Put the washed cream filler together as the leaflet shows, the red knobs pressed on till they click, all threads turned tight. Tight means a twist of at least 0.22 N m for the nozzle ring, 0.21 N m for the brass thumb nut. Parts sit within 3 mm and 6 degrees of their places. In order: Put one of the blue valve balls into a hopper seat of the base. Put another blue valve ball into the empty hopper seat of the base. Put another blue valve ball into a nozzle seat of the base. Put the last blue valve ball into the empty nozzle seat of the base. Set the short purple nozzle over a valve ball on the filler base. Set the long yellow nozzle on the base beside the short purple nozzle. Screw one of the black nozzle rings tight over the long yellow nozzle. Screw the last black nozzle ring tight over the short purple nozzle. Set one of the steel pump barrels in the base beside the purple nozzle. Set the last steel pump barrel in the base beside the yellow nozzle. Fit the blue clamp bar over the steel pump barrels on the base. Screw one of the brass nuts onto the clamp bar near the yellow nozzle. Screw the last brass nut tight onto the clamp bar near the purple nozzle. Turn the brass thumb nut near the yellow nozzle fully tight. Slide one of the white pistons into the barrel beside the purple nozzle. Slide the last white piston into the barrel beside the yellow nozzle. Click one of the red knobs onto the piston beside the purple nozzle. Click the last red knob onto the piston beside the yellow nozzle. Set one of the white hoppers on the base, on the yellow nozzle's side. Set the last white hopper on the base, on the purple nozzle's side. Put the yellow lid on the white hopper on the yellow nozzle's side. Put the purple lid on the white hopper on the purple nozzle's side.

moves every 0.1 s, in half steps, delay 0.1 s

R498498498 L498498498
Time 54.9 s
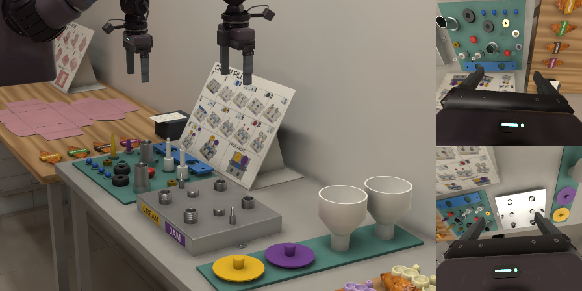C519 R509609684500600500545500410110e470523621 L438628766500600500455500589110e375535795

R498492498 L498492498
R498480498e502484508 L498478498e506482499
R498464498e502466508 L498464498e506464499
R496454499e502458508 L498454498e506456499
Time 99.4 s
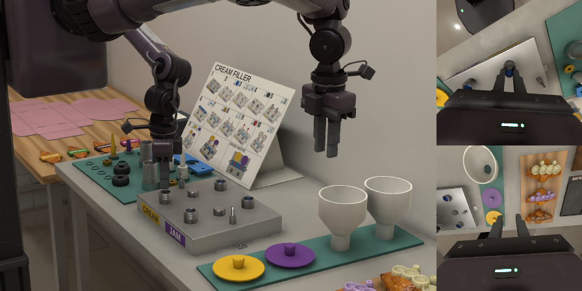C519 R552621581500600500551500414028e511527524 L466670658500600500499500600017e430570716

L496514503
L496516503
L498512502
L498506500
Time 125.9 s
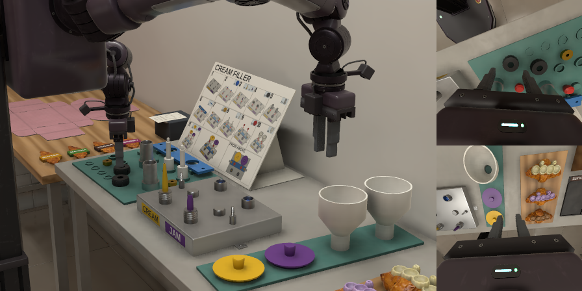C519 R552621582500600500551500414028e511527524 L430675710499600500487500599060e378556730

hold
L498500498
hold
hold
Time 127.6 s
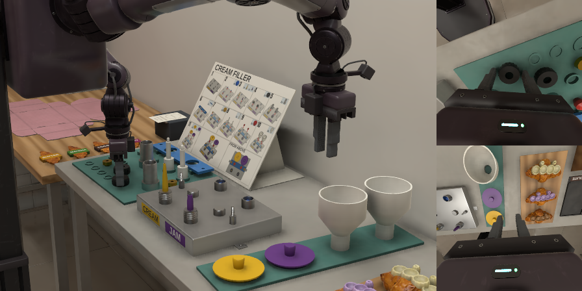C519 R552621582500600500551500414028e511527524 L430688711500600500486500599050e384561730

L498498500502500500460
L498500500502500500490
L498496498500500500490
L498482498500500500490
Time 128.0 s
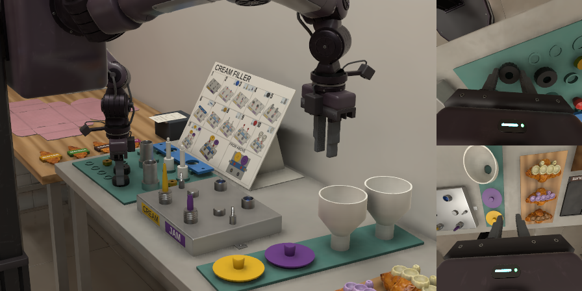C519 R552621582500600500551500414028e511527524 L430688711500600500486500599045e384561730

L500466500
L502444498
L502426491
L510418480
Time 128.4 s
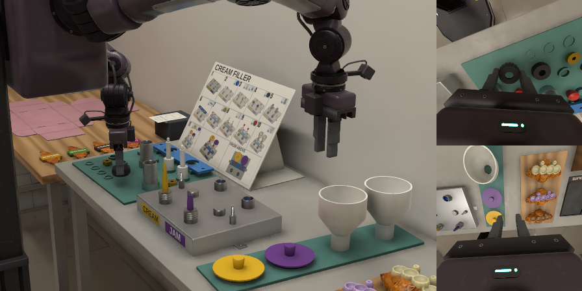C519 R552621582500600500551500414028e511527524 L430678710500600501486500599045e380558730

L523418464500496500500
L534426448500494500500
L540434438498492502500
L545444431498490502500e571492510
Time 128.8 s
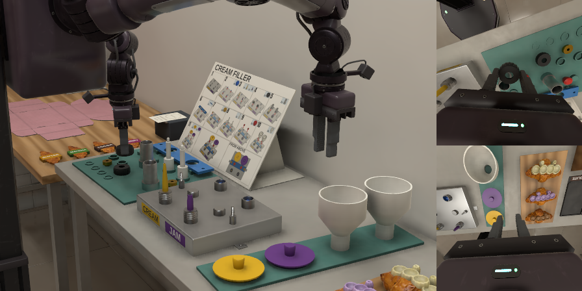C519 R552621582500600500551500414028e511527524 L436661702501600500483500599045e378553730

L548454427500488500500
L550458424500488500500
L549462422500486500500
L549466420500486500500
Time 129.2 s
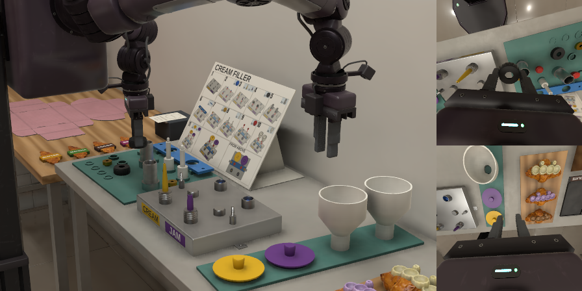C519 R552621582500600500551500414028e511528524 L448651685500600500474500597045e395553732

L549468420500486500500e606496478
L551474420500486500500e613480466
L551484422500488500500e606484459
L543504434498492498500e579504459
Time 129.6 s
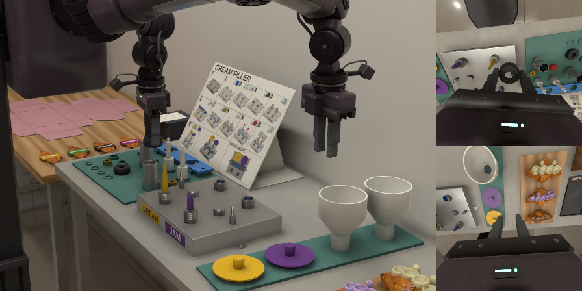C519 R552621581500600500551500414028e511528524 L459645668500600501464499593045e419551726

L531522451498496498500
L515528472
L504526491
L498516498
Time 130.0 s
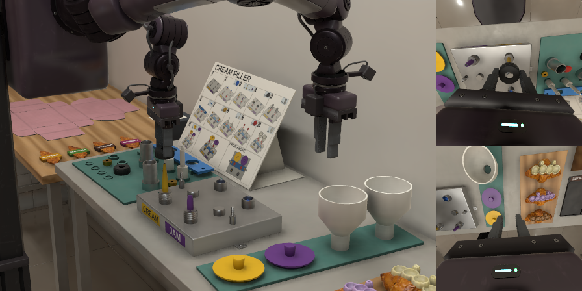C519 R552622581500600500551500414028e511527524 L466649658500600500462500592045e432554719

hold
hold
hold
L498510500
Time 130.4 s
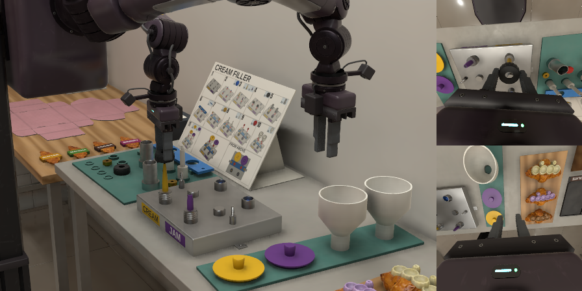C519 R552621581500600500551500414028e511527524 L466651658500600500462500592045e433555718

L496522501
L494530501500498500500
L496536501
L496544501
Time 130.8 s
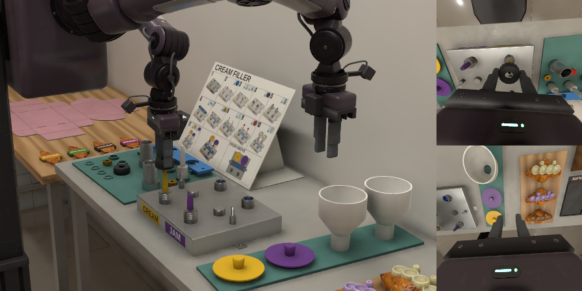C519 R552621581500600500551500414028e511527524 L466656658500600500461500592045e433558718

L498550500e506522491
L496550501
L498542500
L496532501
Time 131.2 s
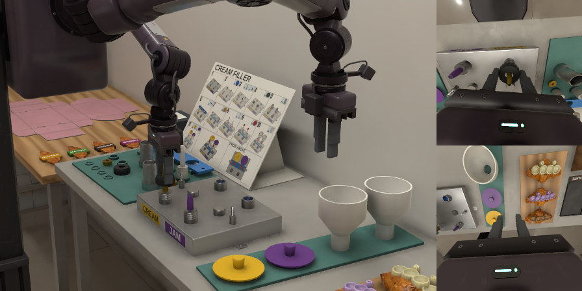C519 R552622581500600500551500414028e511528524 L465667658500600500461500592045e434563716

L496524501
L496520501
L498516500
L498508500
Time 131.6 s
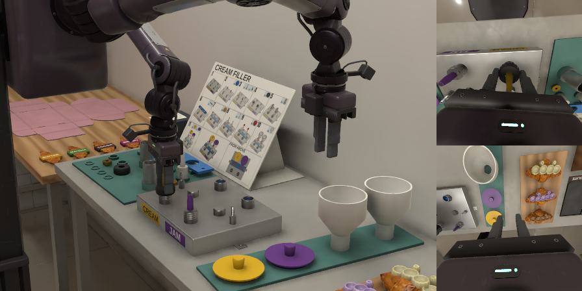C519 R552621581500600500551500414028e511527524 L465673658500600500461500592045e434567715

hold
hold
L498502500500546500500e515486493
L498502500500590500500
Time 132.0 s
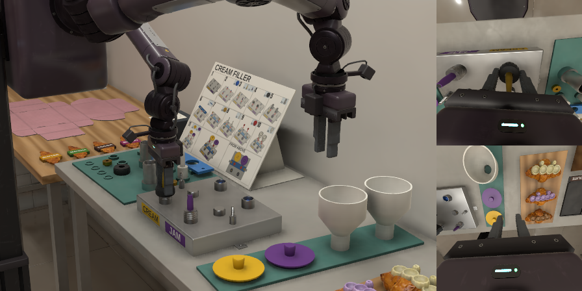C519 R552621581500600500551500414028e511527524 L465673658500600500465500594045e434567715

L498502500500604500500
L500502498500606500500e528470486
L500502498500608498500
L498502498500608498500
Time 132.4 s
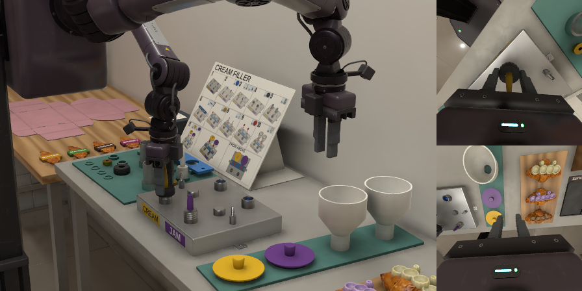C519 R552621581500600500551500414028e511528524 L465673659500600500542500591045e438561713

L498502498500606500500e511492492
L498502498500606500500e502502498
L498502498500608498500e502500498
L497502496500608498500e502502498
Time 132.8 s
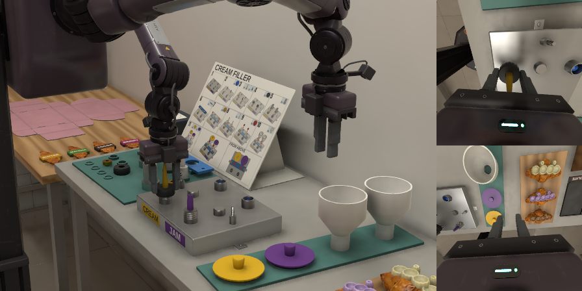C519 R552621581500600500551500414028e511527524 L465673659500600500595500531045e440558712

L497502496500606500500e500504500
L497502496498606500500e500502500
L497502496498606500500e498506500
L497502496500608500500e498504502
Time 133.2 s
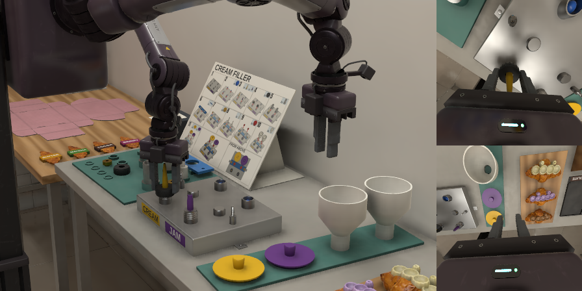C519 R552621581500600500551500414028e511527524 L466673659500600500588500453045e441558712

L495502497498608500500e504498497
L495502497498606500500e502502498
L495502497500606500500e502504498
L495502497500606500500e502500500
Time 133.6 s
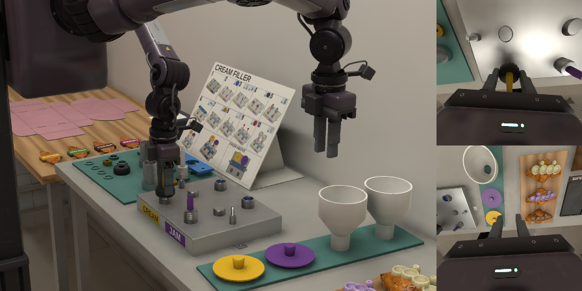C519 R552621581500600500551500414028e511527524 L466673658500600500526500404045e441558712

L496502499498608500500e502502498
L496502499498608500500e503502495
L496502499500606500500e502504498
L496502499500606500500e504500497
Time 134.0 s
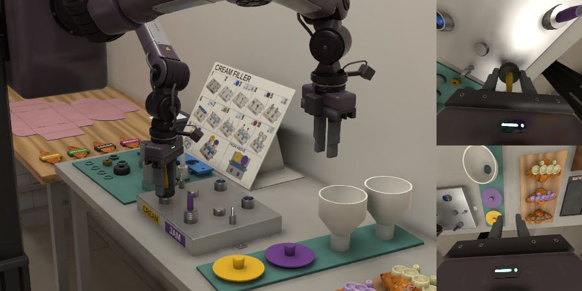C519 R552621581500600500551500414028e511527524 L466673658500600500457500410045e441557711

L496502499500608500500e504500497
L496502499500608500500e498506500
L496502501500606500500e500506498
L496502501500606500500e502502498
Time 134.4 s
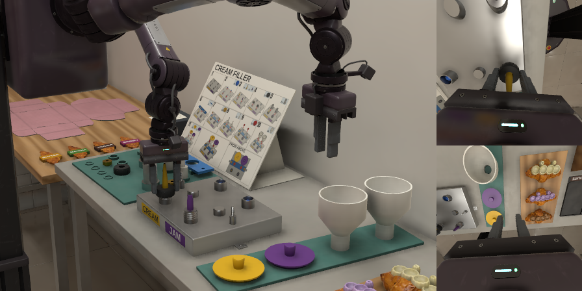C519 R552621581500600500551500414028e511527524 L466674658500600500402500479045e441558711

L496502501500608500500
L496504501500600500500
L498502500500560500500
L498502500500520500500
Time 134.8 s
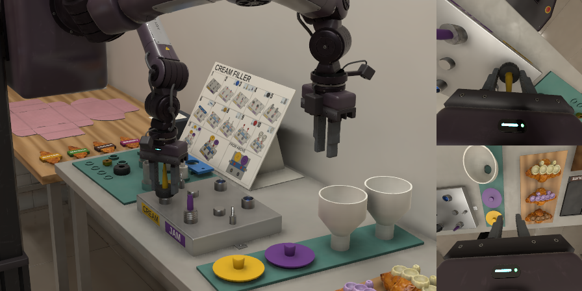C519 R552621581500600500551500414028e511527524 L465674658500600500414500551045e443555710

L498502500500504500500
hold
L498502500500500500511
hold
hold
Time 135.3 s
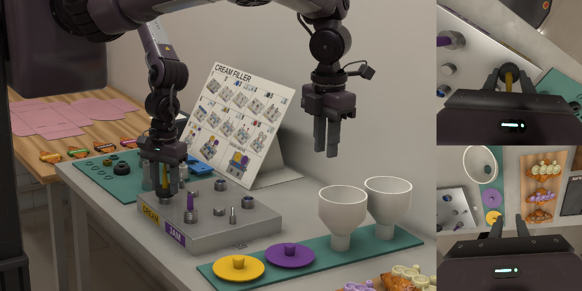C519 R552621581500600500551500414028e511527524 L465674658500600500416500554045e444554709

hold
L496500501500492500500
L496498501500456500500
L496498501500418500500
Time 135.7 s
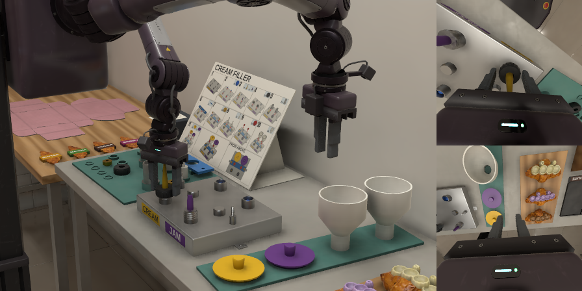C519 R552622581500600500551500414028e511527524 L466674658500600500415500552056e444555709

L496500501500400500500
L498500500500396500500
L498498500500398500500
L498498500500398500500
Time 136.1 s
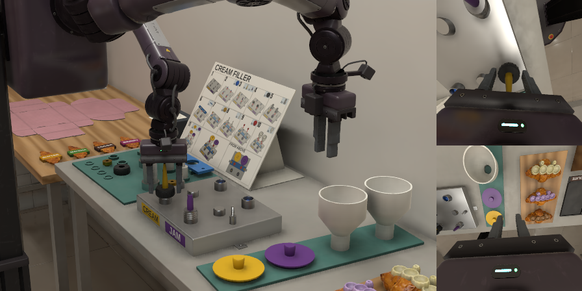C519 R552621581500600500551500414028e511527524 L465674658499600500401499484056e439561712

L498500500500398500500
L498500500502398500500
L498498500502398500500
L498498500500398498500
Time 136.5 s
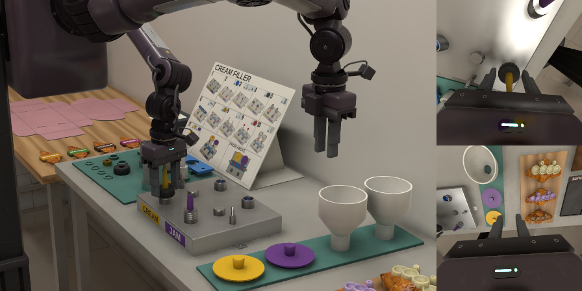C519 R552621581500600500551500414028e511527524 L466674658499600500434499425056e434568714

L496500501500396498500
L496500501500396500500e484522501
L498500500500398500500
L498498500500398500500
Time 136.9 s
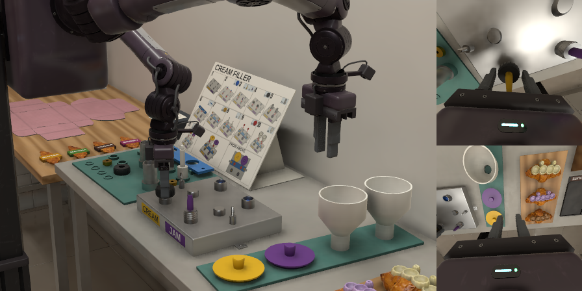C519 R552621581500600500551500414028e511527524 L465674658500600499518499402056e429574715

L498498500500398500500
L498500500500398500500
L496500501500396500500
L498500500500396500500
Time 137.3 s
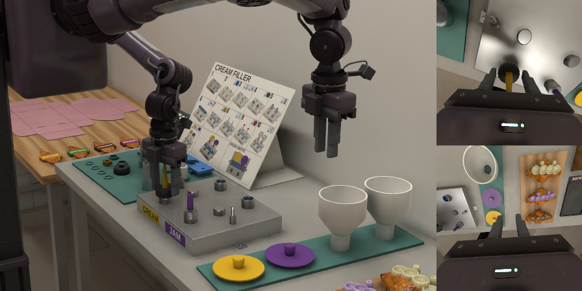C519 R552621581500600500551500414028e511527524 L466674658500600499582500443056e424579715

L498500500500398500500e491516494
L498498500502398500500
L498498500500398500500e504500497
L498500500500398500500e506496501
